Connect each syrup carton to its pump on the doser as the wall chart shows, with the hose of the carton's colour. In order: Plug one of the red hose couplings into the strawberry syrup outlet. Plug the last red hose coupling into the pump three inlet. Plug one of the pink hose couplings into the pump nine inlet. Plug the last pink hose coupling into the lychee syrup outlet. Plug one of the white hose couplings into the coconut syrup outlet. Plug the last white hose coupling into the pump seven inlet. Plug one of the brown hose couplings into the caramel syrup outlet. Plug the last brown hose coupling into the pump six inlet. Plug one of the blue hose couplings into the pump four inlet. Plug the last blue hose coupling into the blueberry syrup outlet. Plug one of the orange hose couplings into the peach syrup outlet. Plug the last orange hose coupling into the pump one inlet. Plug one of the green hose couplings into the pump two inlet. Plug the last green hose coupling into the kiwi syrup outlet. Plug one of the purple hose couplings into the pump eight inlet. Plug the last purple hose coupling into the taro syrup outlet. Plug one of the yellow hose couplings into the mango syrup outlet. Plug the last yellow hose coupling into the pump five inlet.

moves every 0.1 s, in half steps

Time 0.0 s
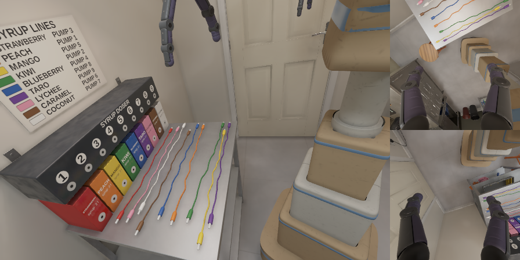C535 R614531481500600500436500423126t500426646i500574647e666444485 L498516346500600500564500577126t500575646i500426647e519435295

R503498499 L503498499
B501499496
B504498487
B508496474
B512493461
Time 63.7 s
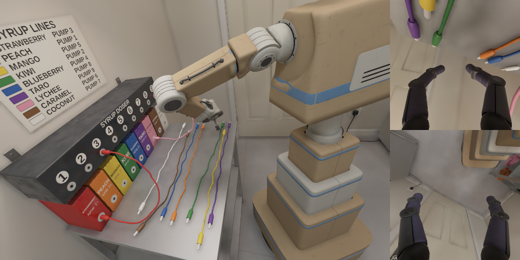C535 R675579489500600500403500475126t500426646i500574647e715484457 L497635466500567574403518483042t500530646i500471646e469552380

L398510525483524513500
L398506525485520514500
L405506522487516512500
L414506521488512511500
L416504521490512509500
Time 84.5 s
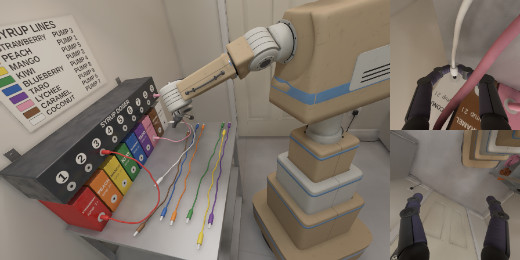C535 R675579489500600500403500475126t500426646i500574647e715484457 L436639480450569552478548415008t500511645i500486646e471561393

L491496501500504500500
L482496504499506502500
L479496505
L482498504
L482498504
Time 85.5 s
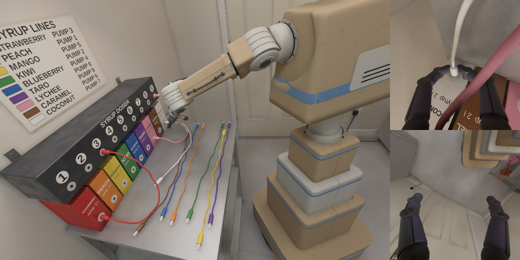C535 R676579489500600500403500475126t500426646i500574647e715484457 L428639482451569553476548416008t500511645i500486646e472562396

L487496502
L489496502
L484494503
L480492503
L475492504502498501500e501496515
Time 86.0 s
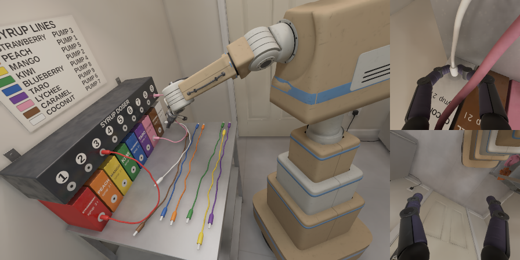C535 R676579489500600500403500475126t500426646i500574647e715484457 L427639483452570553475548416008t500510645i500486646e472562397

L471492505
L473492505
hold
L485494501
L494494500
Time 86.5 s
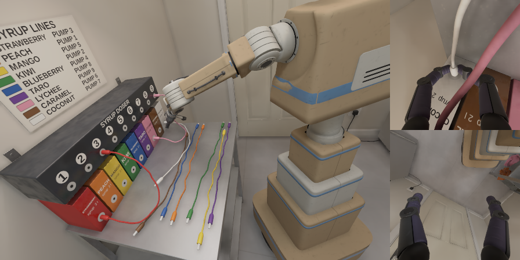C535 R676579489500600500403500475126t500426646i500574647e715484457 L426639483452569553476548416008t500510645i500486646e472562398

L501494498
L506494496
L506494496
L505496498
hold
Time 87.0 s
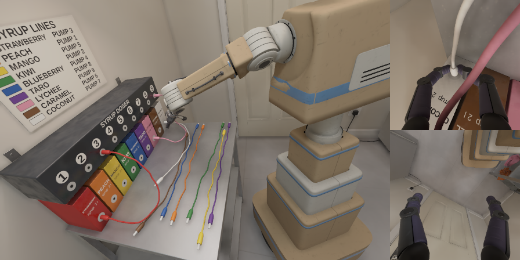C535 R675579489500600500403500475126t500426646i500574647e715484457 L426639483451569553476548416008t500510645i500486646e472561397

hold
L505494498t500477488i500536479
L508492496t500492497i500514495
L512486491t500501500i500499500
L518480485t500503500i500497500
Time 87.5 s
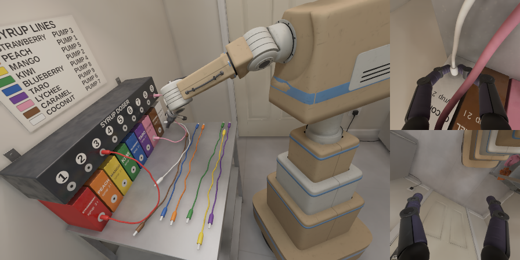C535 R675579489500600500403500475126t500426646i500574647e715484457 L427638482451569553476548416011t500513646i500485647e471561396

L529468478501502498500t500504499i500496499
L535458474501502498500t500516500i500486499
L542454472500506494500i500487500
L552450472501508490500i500491500
L559450470502510488500
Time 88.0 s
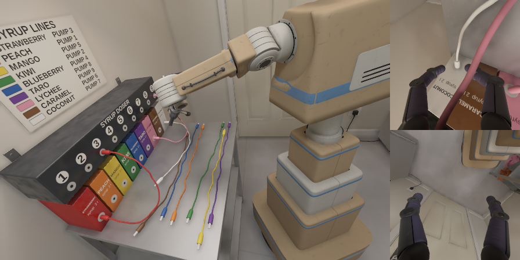C535 R675579489500600500403500475126t500426646i500574647e715484457 L435629477454570555475550417039t500528646i500473647e468551386

L562452469500512487500
L565458466500512487500
L565464466500512487500
L568470464501512485500
L571474461501512485500
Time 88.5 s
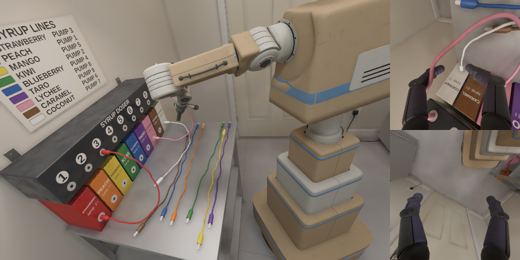C535 R675579489500600500403500475126t500426646i500574647e715484457 L454618468469573560473554420042t500530646i500471647e468539376

L573482462502512488500
L573488462501512490500
L565492466501510492500
L552496472500506494500
L539496480499504496500
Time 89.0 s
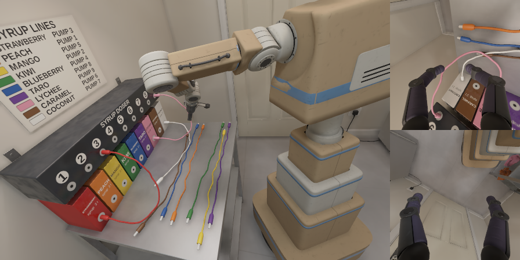C535 R675579489500600500403500475126t500426646i500574647e715484457 L471616460480575563471557423042t500530646i500471647e469531370

L524498485
L513498492
hold
hold
hold
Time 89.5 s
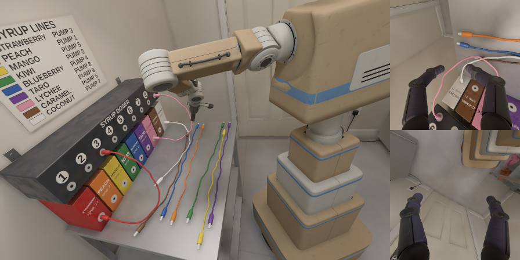C535 R675579489500600500403500475126t500426646i500574647e715484457 L474616458481575563470557423042t500530646i500471647e470531369

L512490496
L524484493497498497500
L532476488493494491500
L536474481488492487500
L530472464483490481500
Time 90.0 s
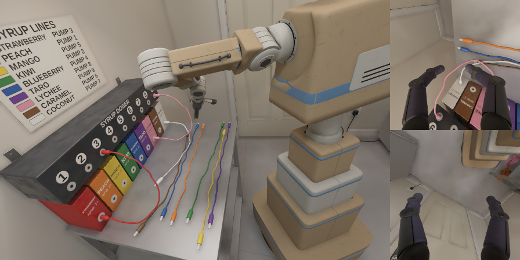C535 R675579489500600500403500475126t500426646i500574647e715484457 L479613456483578560475556421042t500530646i500471647e470529369

L516472448478484477500
L496478428476480477500e515464465
L477484414478476479500
L466488405478474484500
L456492402478472490500
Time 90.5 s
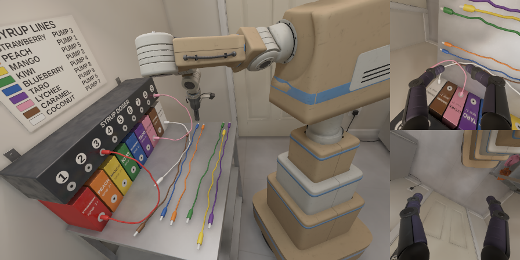C535 R675579489500600500403500475126t500426646i500574647e715484457 L478608436490591541502541409042t500530646i500471647e475518360

L451496404478470496500
L451498411477470500500
L451502415476470502500
L451508421476472507500
L451516423475472510500
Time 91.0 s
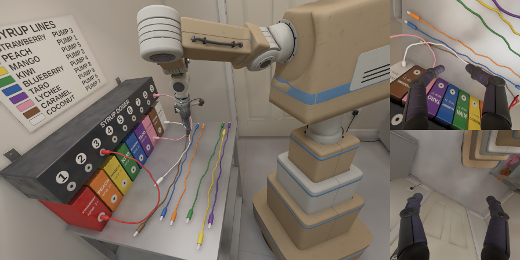C535 R675579489500600500403500475126t500426646i500574647e715484457 L465609413482597518527523406042t500530646i500471647e481509356

L448524424476472513500
L446534430476472513500
L445542432476470513500
L445552434478470514500
L443558440479472516500
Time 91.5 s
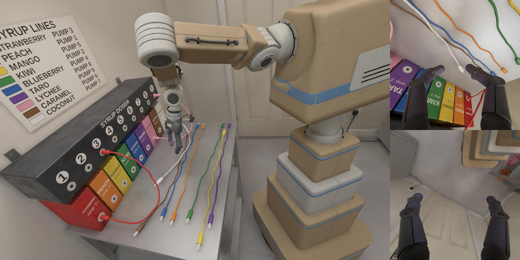C535 R675579489500600500403500475126t500426646i500574647e715484457 L450619394471595492550507414042t500530646i500471647e476514362

L445560445479472518500
L448556454479472518500
L453548464479472516500
L458538475481474517500
L461530484484478516500
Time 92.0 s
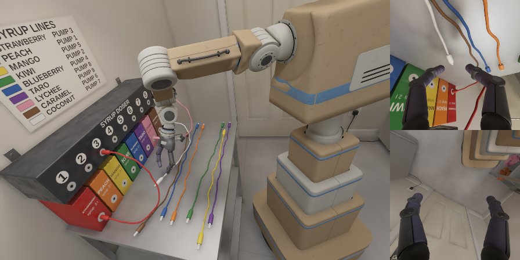C535 R675579489500600500403500475126t500426646i500574647e715484457 L437632382465588469568501426042t500530646i500471647e469531371

L465522492487482512500
L473514497491488507500
L481510500
L492504499
L498500499499500502500
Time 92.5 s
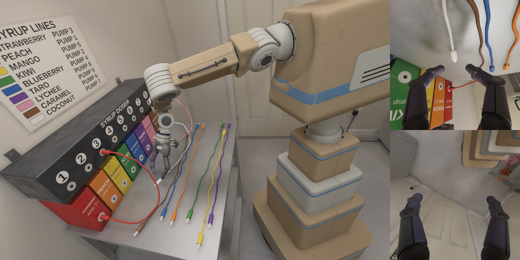C535 R675579489500600500403500475126t500426646i500574647e715484457 L429637380464583457576500435042t500530646i500471647e468541376

hold
hold
hold
L502508501t500496500i500505500
L502520501
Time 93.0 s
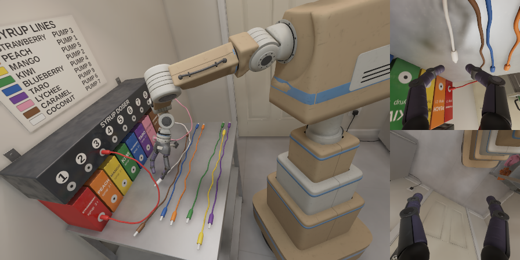C535 R675579489500600500403500475126t500426646i500574647e715484457 L429638380463582457576500435041t500529646i500472647e468542376

L500526500t500496500i500505500
L501526498501498503500t500496500i500505500
L503520499t500496500i500505500
L503514499t500496500i500505500
L503510499t500496500i500505500
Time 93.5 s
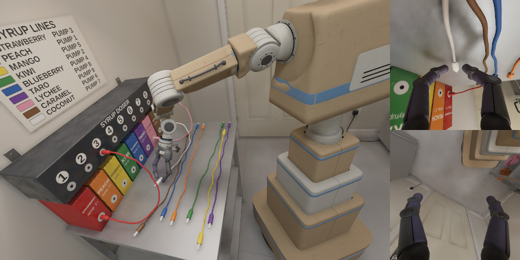C535 R675579489500600500403500475126t500426646i500574647e715484457 L429645380463582457577501436026t500522646i500480647e468547378

L503506499t500496500i500505500
L503504499t500496500i500505500
L503504499t500496500i500505500
Lt500496500i500505500
L502500501t500496500i500505500
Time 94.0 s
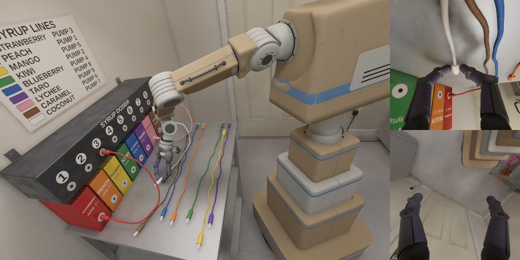C535 R676579489500600500403500475126t500426646i500574647e715484457 L429647380463582457577501436014t500517646i500486647e468548378

L500498500t500496500i500503500
Lt500495498i500509496
L503494499t500489495i500517492
L503488499t500484492i500524487
L501484498500500500500t500487494i500519491
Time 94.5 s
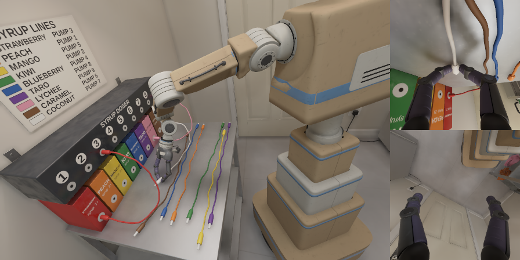C535 R675579489500600500403500475126t500426646i500574647e715484457 L429646380463582457577501436010t500515645i500488646e468548378

L503482499t500493497i500512495
Lt500495498i500509497
hold
hold
L503484499500502500500t500490496i500515493
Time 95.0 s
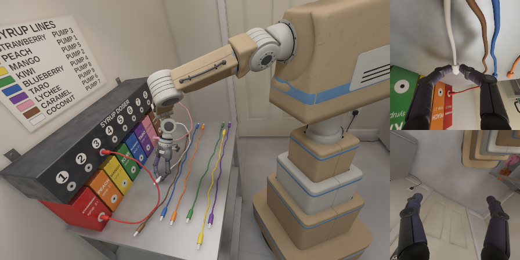C535 R675579489500600500403500475126t500426646i500574647e715484457 L429644380463582457577501436011t500515646i500488646e468546378

L507472498502504501500t500486494i500520490
L511458500506510502500i500520490
L515446501510516501500t500485494
L519436507515522501500t500484493i500522489
L525430513519526500500t500481491i500526486
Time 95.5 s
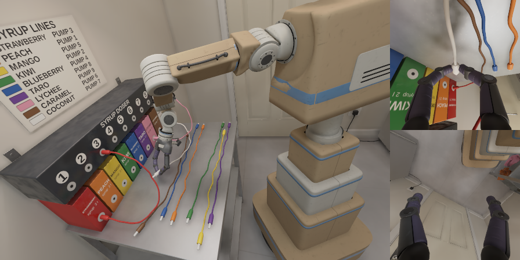C535 R675579489500600500403500475126t500426646i500574647e715484457 L431633382457584467569506427009t500515645i500489646e469532372

L527424520519532500500t500478489i500530483e527404452
L527424526519532500500t500475487i500534479e536412453
L528418535518534498500t500473484i500537475
L528414542516534497500t500470482i500541471
L526410552513536498500
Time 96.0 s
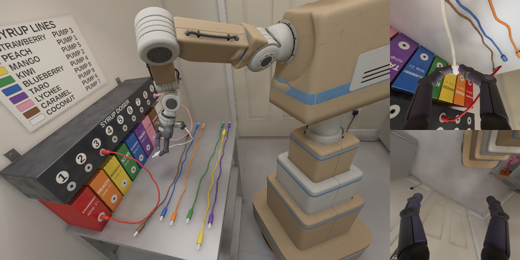C535 R675579489500600500403500475126t500426646i500574647e715484457 L438613390451587494545519413008t500513645i500489645e479508360

L524412557510534497500t500471483
L524414566507534498500
L522420571504532499500
L520426581499532502500
L517436584497530503500
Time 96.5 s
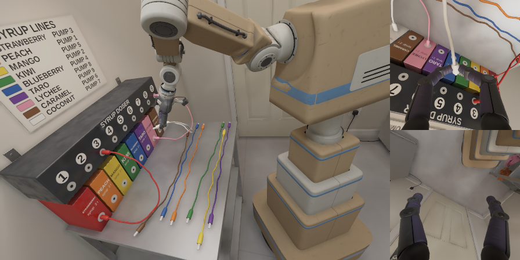C535 R675579489500600500403500475126t500426646i500574647e715484457 L444591409453587512517523404008t500513645i500489645e486497358

L515444590494530504500
L510448593491530507500
L503456594488530511500t500473485i500538475e485482578
L494468589487530512500t500479489i500531482e489482581
L480486569486528514500t500484493i500523489
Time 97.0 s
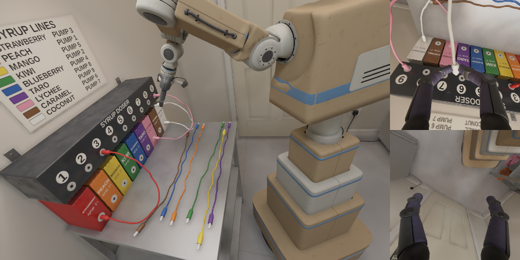C535 R675579489500600500403500475126t500426646i500574647e715484457 L445580431451586516492514401008t500513645i500489645e483493375

L463506551488526515500i500524488
L449530531490522511500t500480490i500528484
L440546521490516509500t500477488i500532481
L442542514494510506500t500474485i500536477
L454528509t500472483i500539473
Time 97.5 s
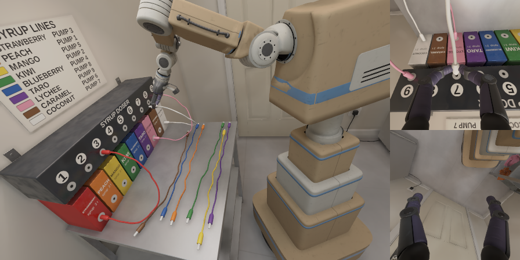C535 R675579489500600500403500475126t500426646i500574647e715484457 L431588443446583516472500404008t500514645i500489646e477499387

L468514508501502503500t500471482i500540472
L480504503
L491500501t500473485i500538475
Lt500479489i500531482
L501496498t500485493i500523489
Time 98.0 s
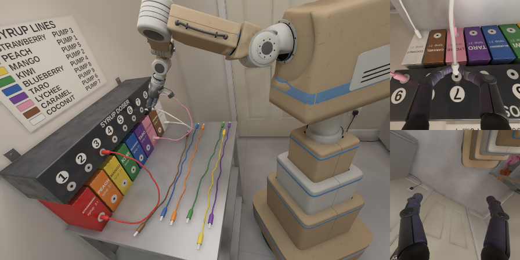C535 R675579489500600500403500475126t500426646i500574647e715484457 L426590444446582517471500404008t500513645i500489646e475502388

Lt500487494i500520491
hold
hold
hold
L496494501498500495500
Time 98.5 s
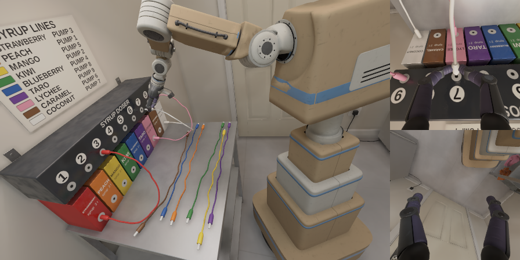C535 R675579489500600500403500475126t500426646i500574647e715484457 L426590444446582517471500404009t500514645i500489646e475502388

L490492503496498492500
L486494504
L483496505499500497500
L482496504
L482496504
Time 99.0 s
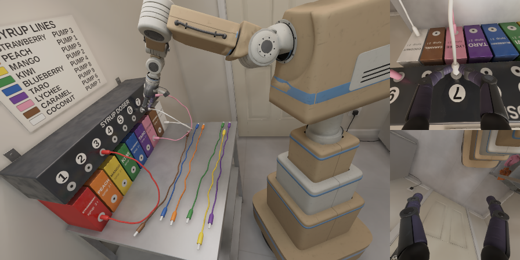C535 R675579489500600500403500475126t500426646i500574647e715484457 L421590446449585515471500404009t500514645i500489646e475503391

L484496503
L487496502
L487496502t500483492i500524487
L489498502t500480490i500529484
L491498501t500477488i500532481
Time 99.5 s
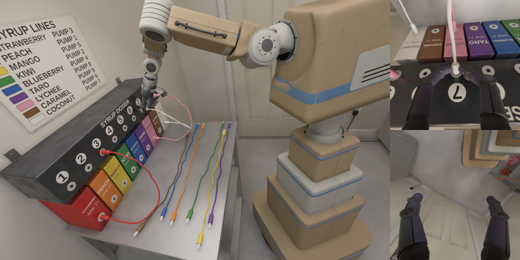C535 R676579489500600500403500475126t500426646i500574647e715484457 L418590446450585515471500404008t500514645i500489646e475504393

L489498500t500474486i500536478
L485498501t500472484i500539474
L482498504t500471483i500541472
L477500505
L473500505i500541470
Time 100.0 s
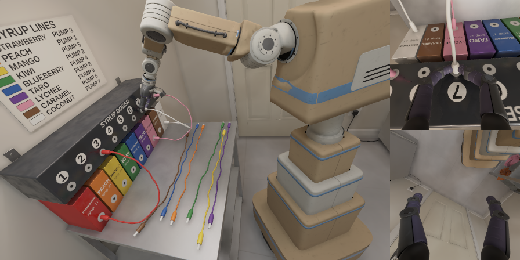C535 R676579489500600500403500475126t500426646i500574647e715484457 L417590447450585514471499404007t500513644i500489645e474504394

L477500505
L480498503
L487498502
L496498501
L503496497
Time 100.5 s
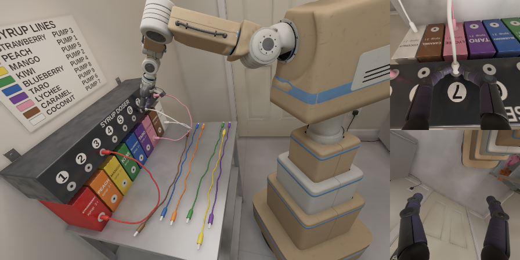C535 R676579489500600500403500475126t500426646i500574647e715484457 L417590447450585515471500404007t500513644i500490645e474505394

L508496496
L508496496
hold
hold
hold
Lt500478488i500533480
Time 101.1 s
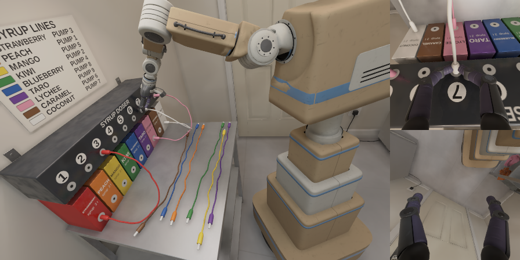C535 R675579489500600500403500475126t500426646i500574647e715484457 L417590447449585515471500404007t500513644i500490645e474504393

L508492496t500492497i500512495
L515486495t500501500i500499500
L524480492500502500500t500503500i500497500
L539476486501506498500t500505500i500495500
L553476483500510494500t500514501i500483501e512478466
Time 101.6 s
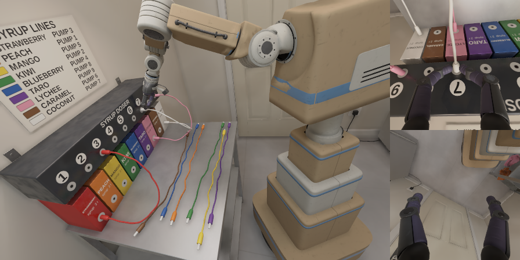C535 R676579489500600500403500475126t500426646i500574647e715484457 L423587445450585517468501405015t500518645i500486646e476502389

L569480478501514490500e514478454
L584484472500518487500t500509501i500488501
L595490470501524485500
L598496469502530484500
L595502470503534484500t500501500
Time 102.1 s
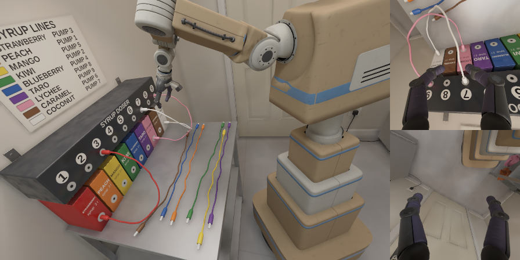C535 R675579489500600500403500475126t500426646i500574647e715484457 L446585439465590528449507414041t500529646i500472647e480498373

L587508471503536484500
L580518477503536486500e515506450
L576528484504536489500e510510461
L575542492507538492500
L574554501511538493500
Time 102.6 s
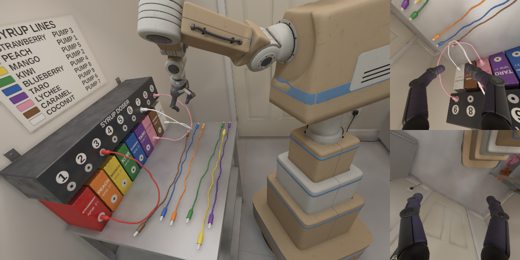C535 R675579489500600500403500475126t500426646i500574647e715484457 L465591435483590539427515433041t500529646i500472647e483501360

L574570507513536494500
L573578511514534496500
L569582516513532498500
L564586518513530500500
L557590518515530501500
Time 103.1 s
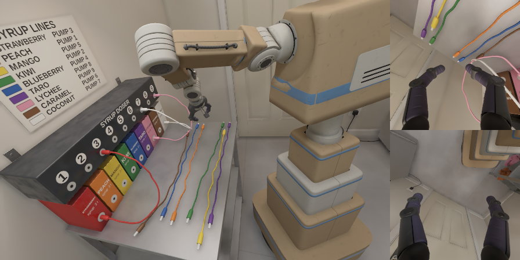C535 R675579489500600500403500475126t500426646i500574647e715484457 L485615441501585553410524464041t500529646i500472647e475517361

L548588515514532503500
L526572505510528508500
L504554495504522512500
L493542491501518515500
L487542493501520515500
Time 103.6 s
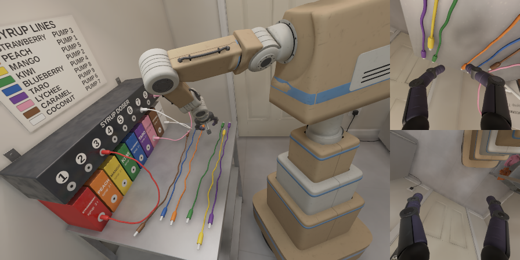C535 R675579489500600500403500475126t500426646i500574647e715484457 L489632442506582557402517486041t500529646i500472647e470531367

L470550500502522518500
L447556507503526520500
L430542513504524518500
L419524518505520515500
L421510519505514510500
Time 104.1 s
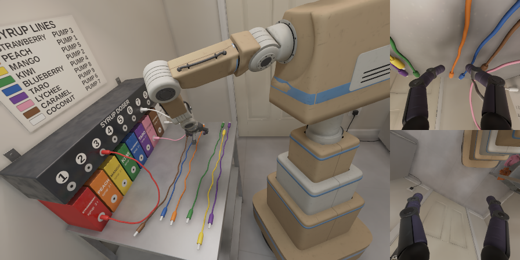C535 R675579489500600500403500475126t500426646i500574647e715484457 L472643445507581558400503508041t500529646i500472647e469539372

L430502518502508507500
L435498517501504504500
L447496519
L460494522
L477492522
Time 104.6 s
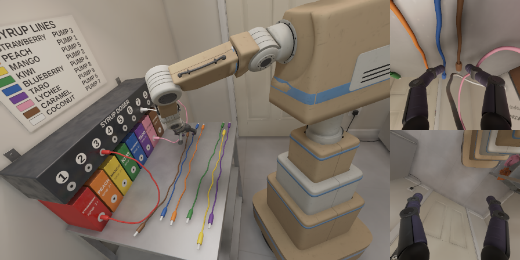C535 R675579489500600500403500475126t500426646i500574647e715484457 L458643450507581559401501511041t500529646i500472647e468543375

L489488519
L497488516
L501490509
L502492505
Lt500501500
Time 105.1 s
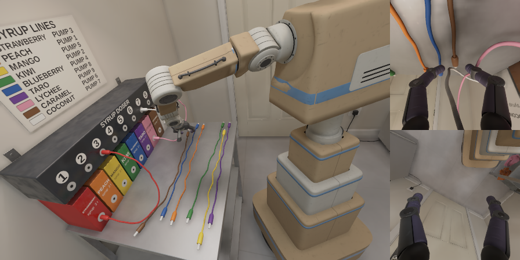C535 R675579489500600500403500475126t500426646i500574647e715484457 L457642453506581559401500510041t500529646i500472647e468543376

L502496501
hold
hold
L501506498500496500500t500496501i500505500
L498514499499492502500t500496500
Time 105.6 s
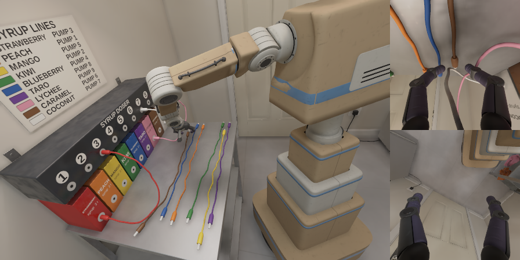C535 R675579489500600500403500475126t500426646i500574647e715484457 L457643454505581559400500509037t500527646i500474647e468544376

L497512501499490502500t500495500i500505500
L497504501500492500500t500494500i500505500
L500504500500496500500i500506500
L502506501t500495500i500506500
L503506499t500495500i500506500
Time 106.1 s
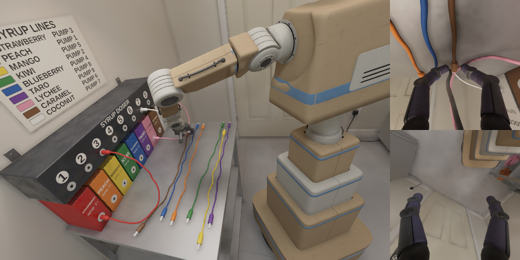C535 R675579489500600500403500475126t500426646i500574647e715484457 L456646454502581559400500504022t500520646i500481647e468546378

L503504499t500495500i500506500
L503506497t500495500i500506500
L505508498t500499500i500507500
Li500507499
Li500508499
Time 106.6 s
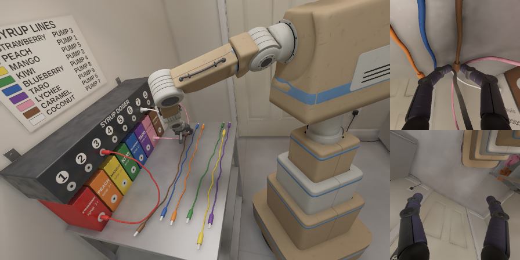C535 R676579489500600500403500475126t500426646i500574647e715484457 L455646454501580559400499504015t500518646i500487648e468547378

L505506498i500508499
L505504498i500508499
L505500498i500508499
L503496497t500495499i500508497
L503490499t500488496i500517492
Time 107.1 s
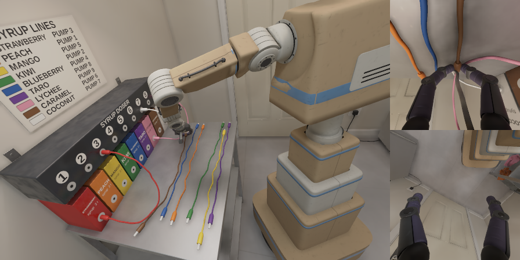C535 R675579489500600500403500475126t500426646i500574647e715484457 L456645454502581559400499504010t500519647i500492648e468546378

L503486499t500481493i500525486
L503488499t500481492i500526485
hold
Lt500482492
hold
Li500527485
L501494492
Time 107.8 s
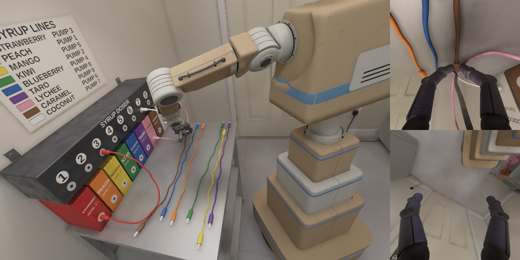C535 R675579489500600500403500475126t500426646i500574647e715484457 L456644454502581559400500504008t500516646i500492648e468545377

L500494483
L499494472
L499494466
L503494461
L508494460
